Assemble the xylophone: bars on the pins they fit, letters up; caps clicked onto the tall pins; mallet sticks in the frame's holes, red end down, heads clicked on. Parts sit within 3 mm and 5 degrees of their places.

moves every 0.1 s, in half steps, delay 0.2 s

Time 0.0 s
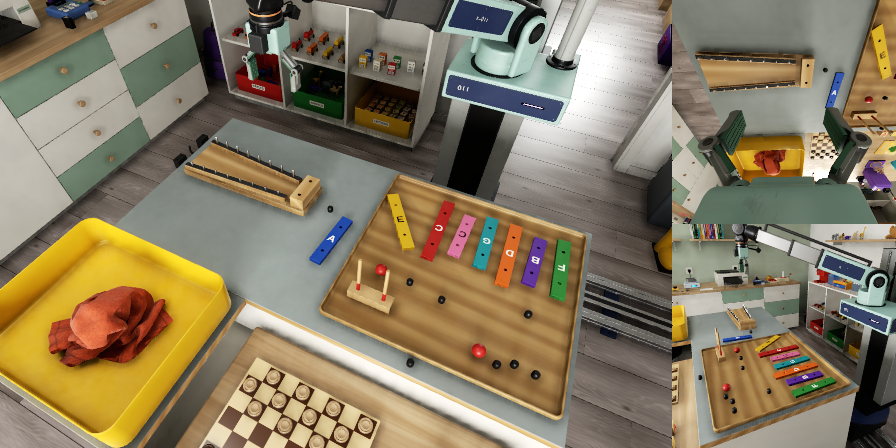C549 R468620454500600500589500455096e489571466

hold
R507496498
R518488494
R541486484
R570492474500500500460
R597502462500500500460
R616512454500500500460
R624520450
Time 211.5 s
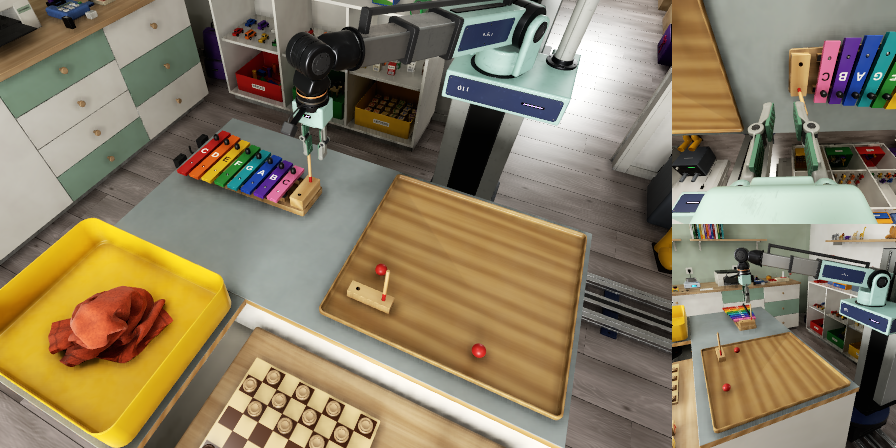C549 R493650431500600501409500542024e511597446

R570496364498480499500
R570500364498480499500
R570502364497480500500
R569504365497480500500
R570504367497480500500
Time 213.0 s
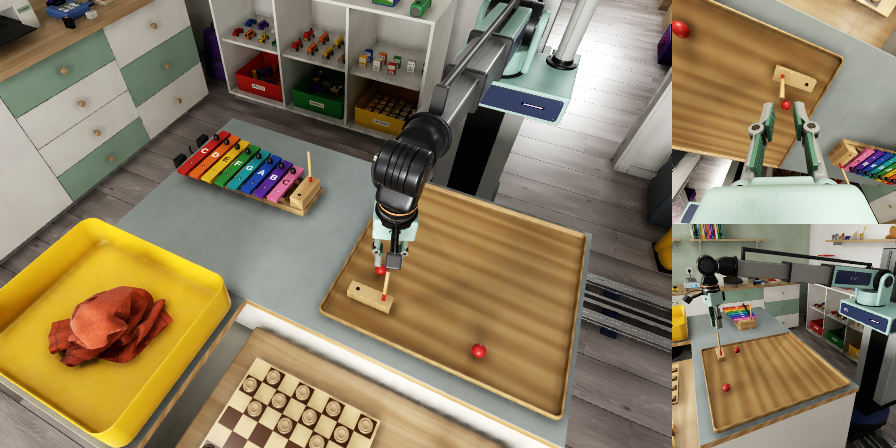C549 R527656361500600500400500509024e539602383

hold
hold
R499522502
R499544502
R499566502
R499572502
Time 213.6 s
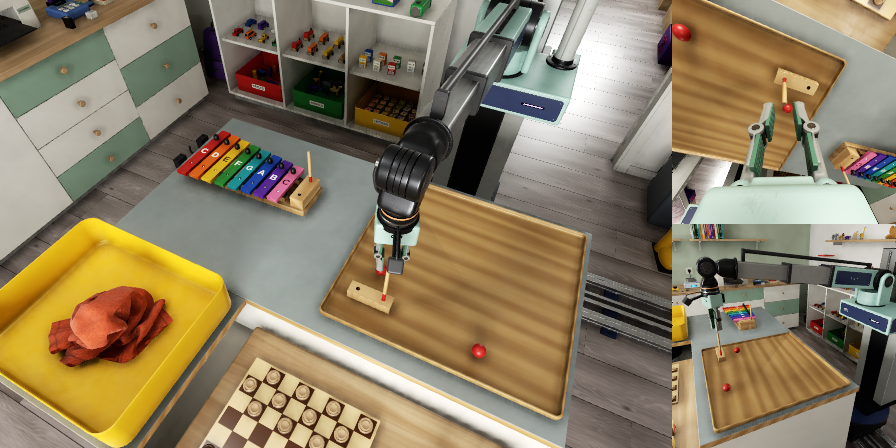C549 R528658361500600500400500509024e539605383

R499562502
R500546500
R500526500
hold
hold
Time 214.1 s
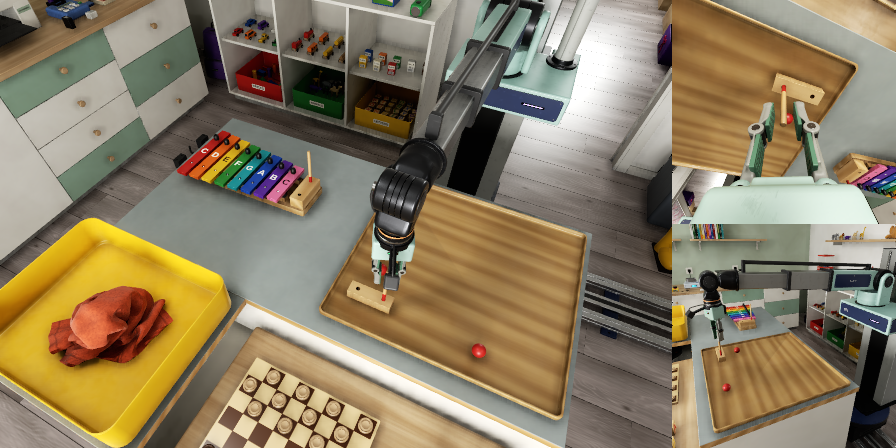C549 R527670361500600500400500509024e539615383

hold
R500500500500500500475
hold
hold
hold
hold
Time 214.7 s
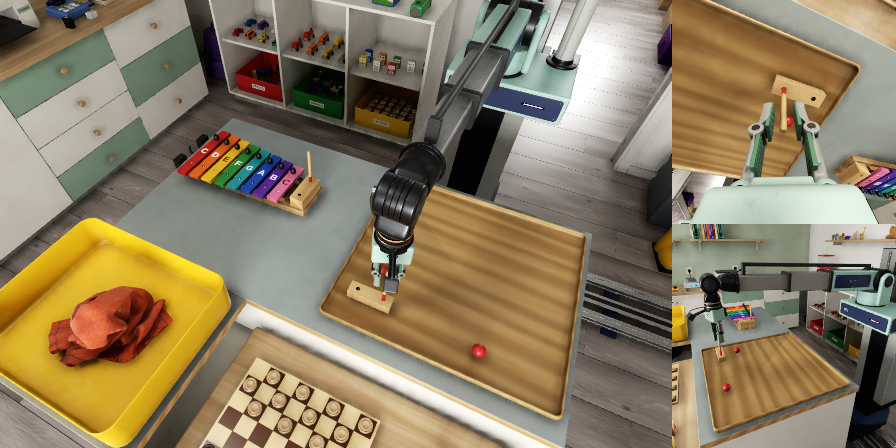C549 R527671361500600500400500509009e539615383

hold
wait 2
R500486500
R500466500
R498434503
R492412514
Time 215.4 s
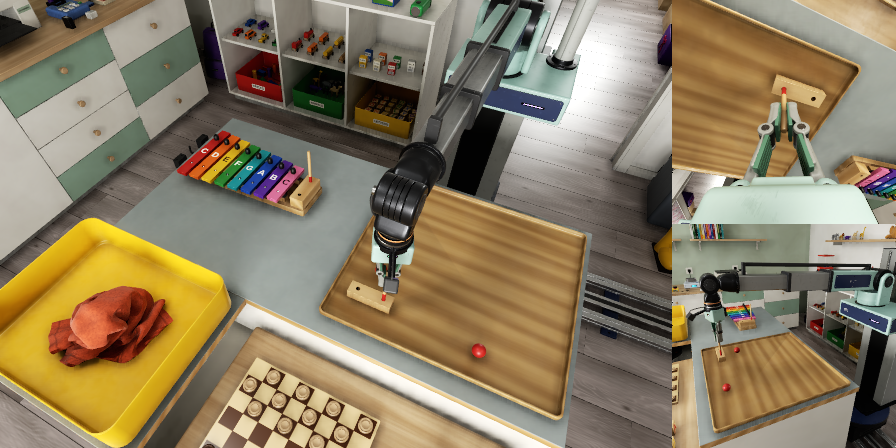C549 R527669361500600500400500509006e539614383

R471412543500506500500
R449426577500512500500
R431448603500518500500
R421466616500520500500
R417478621500522500500
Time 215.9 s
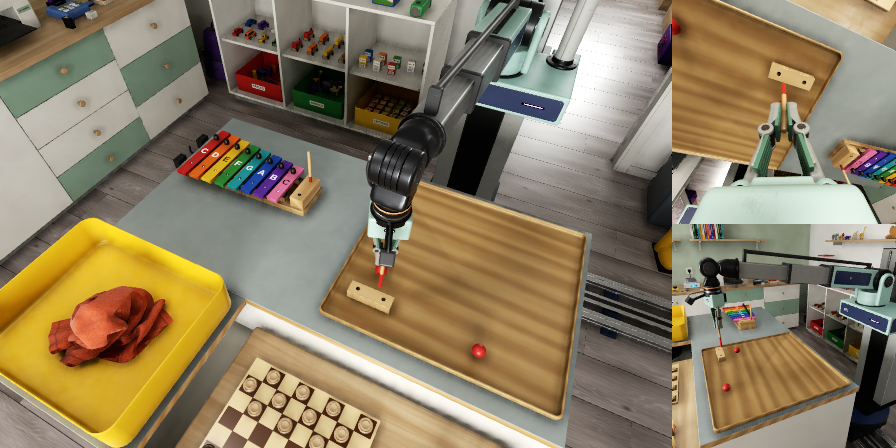C549 R521654371500600500401500514006e533600392

R416486622502522501500
R416492625502522501500
R416494625502520501500
R415498626500520500500
R413498625500520500500
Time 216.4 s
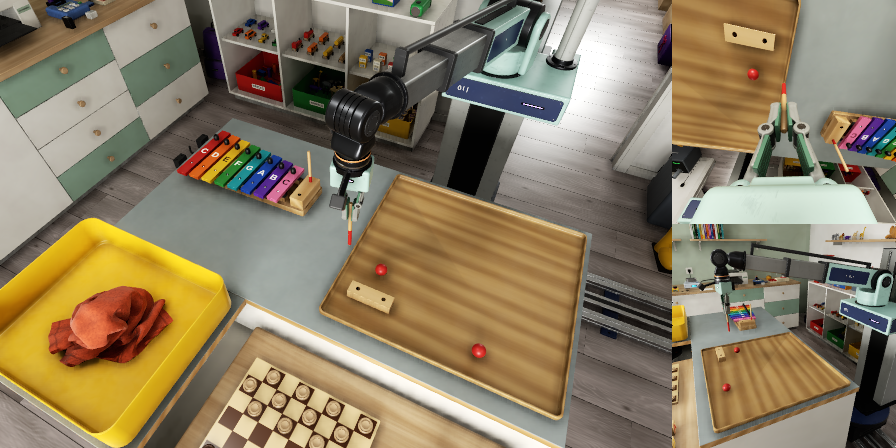C549 R506651393500600500404500527006e520598415

R413502625500522500500
R417504623502522501500
R420510620502520501500
R424516611502518501500
R438522591502514501500
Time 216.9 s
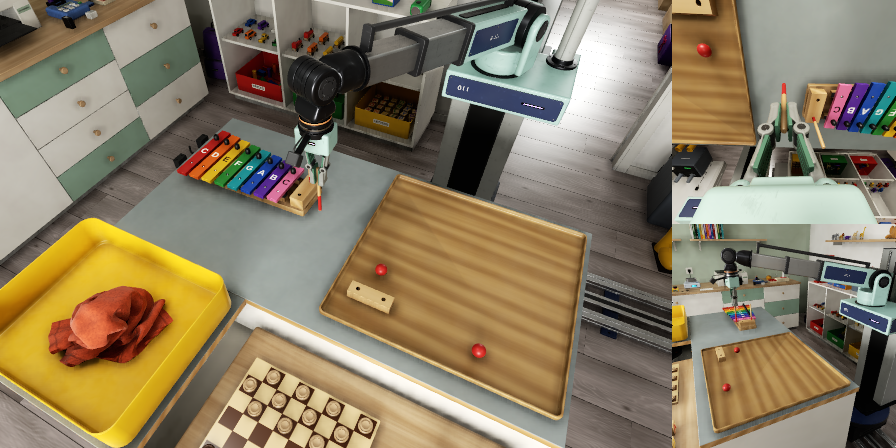C549 R489651418500600500409501541006e506598437

R455526566502510501500
R473522540
R488516518
R495508506500502500500
R499504502
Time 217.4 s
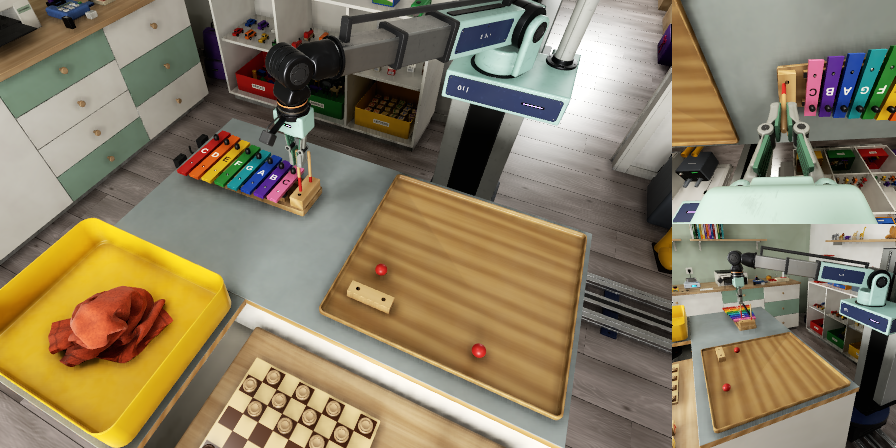C549 R479655433500600500412500548006e499602448

hold
hold
hold
R500504500
R500510497
R500514497501500498500
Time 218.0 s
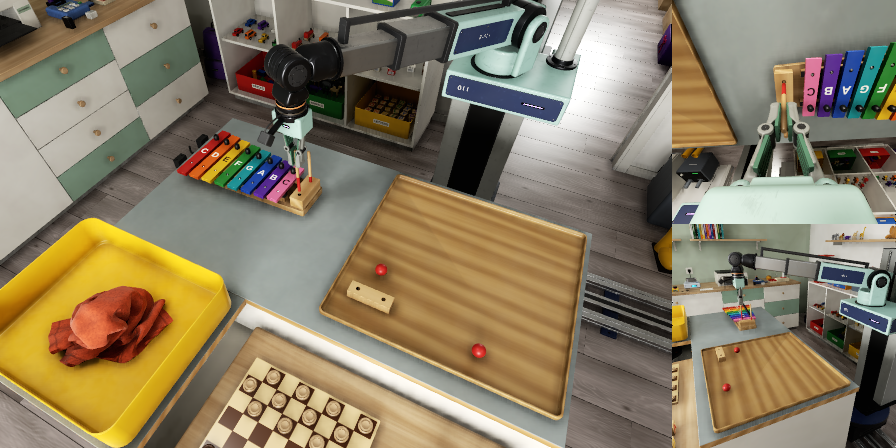C549 R479656434500600500412500548006e499603449

R498518499
R500520500
R500524500
R500532500
R500538500
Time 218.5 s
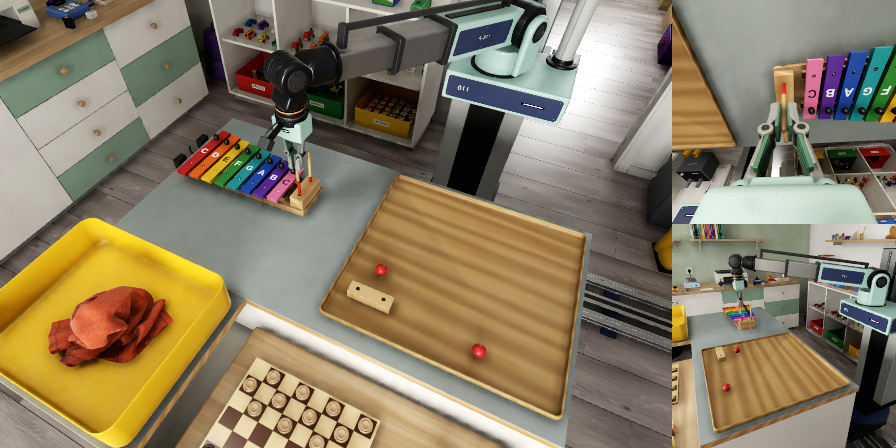C549 R479660434501600501412500548006e498606448

R500540500
R500536500
R500526500
hold
hold
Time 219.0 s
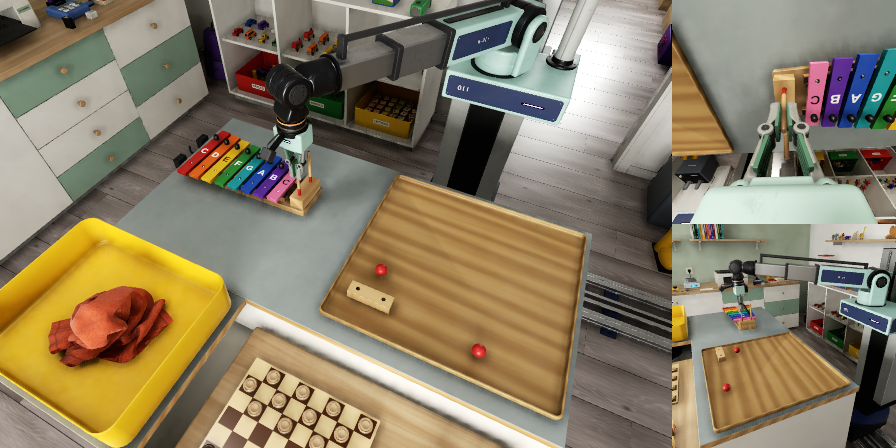C549 R479667434501600501412500548006e498612448

hold
R500502500500500500515
hold
hold
hold
hold
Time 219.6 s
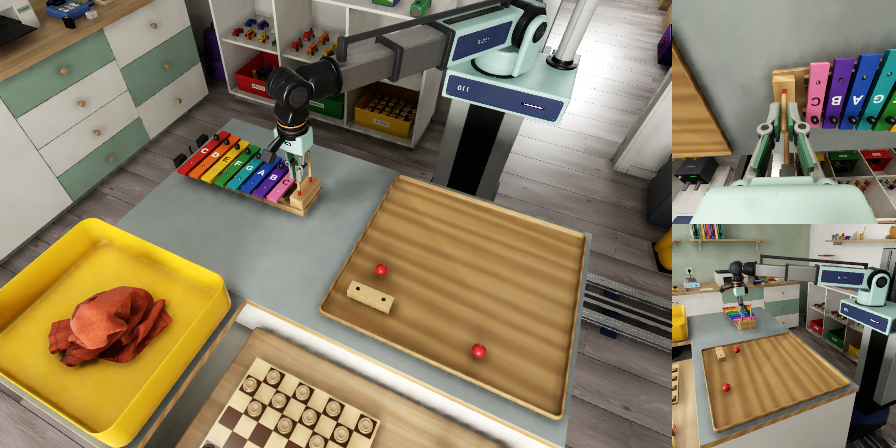C549 R479668434501600500412500548021e498612448

R500500500
hold
hold
R500484500
R500466500
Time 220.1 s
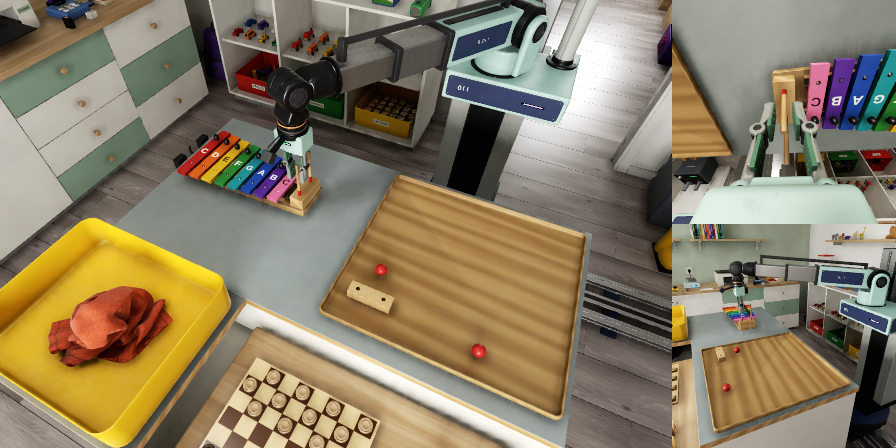C549 R479668434501600500412500548021e498612448

R500432500
R508412493500498500520
R533418468500494500500
R564444436500490500500
R588476409500486500500
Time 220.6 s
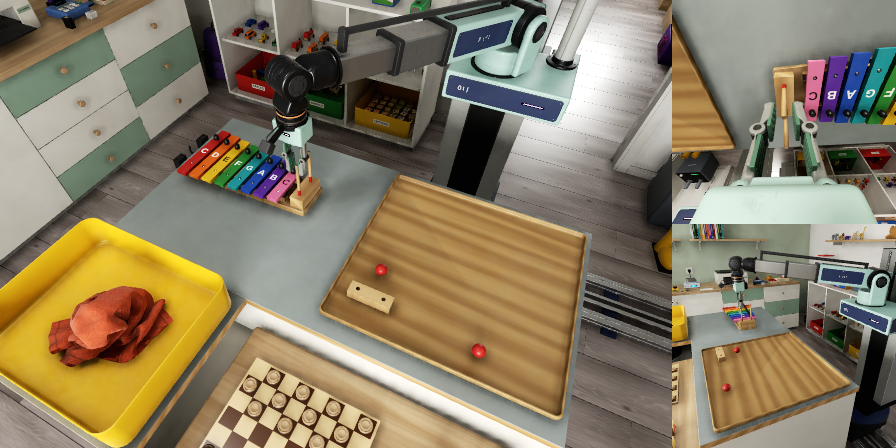C549 R479657433500600500412500548021e499602447

R601500396500484500500
R605514394500482500500
R606522392500480500500
R605528394500480500500
R603534396498480499500
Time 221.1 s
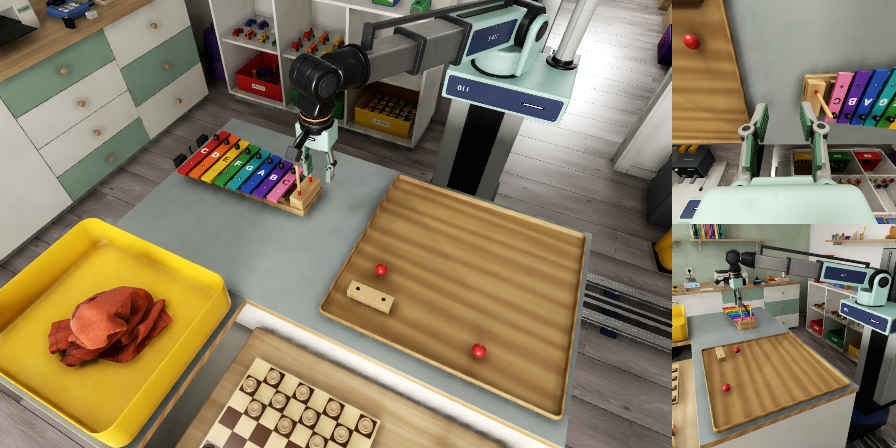C549 R499654413500600501407500538041e516601430

R602542397498482499500
R598552399498482499500
R593568405498482499500
R584582413498482499500
R568592431498482499500
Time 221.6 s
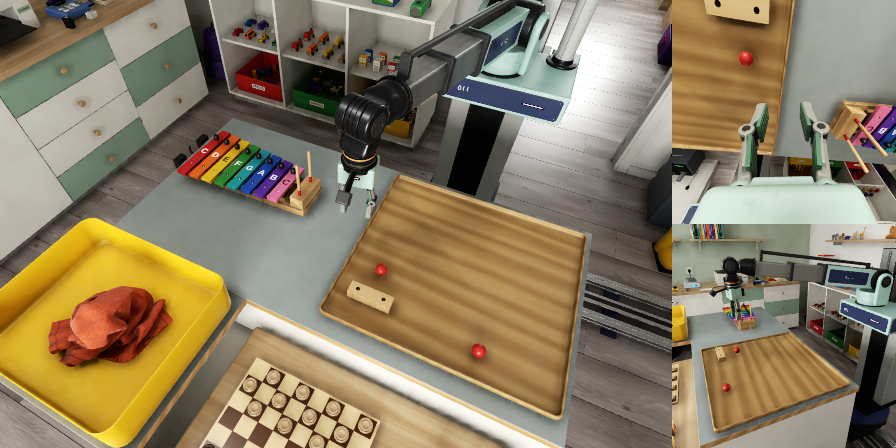C549 R519663392500600501403500525041e533608412

R550596450500484500500
R528582471
R514560486
R505534497497498500500
R503516500
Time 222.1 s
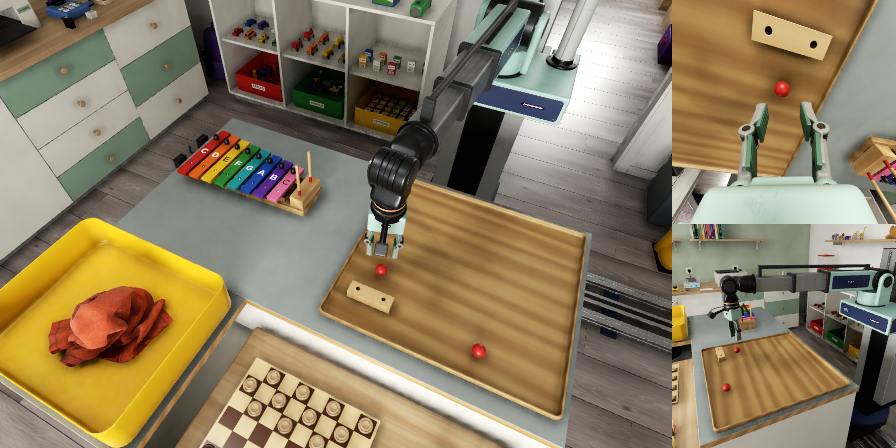C549 R528680382500600501401500516041e541623403

hold
R500502500500500500500
hold
hold
R500518500
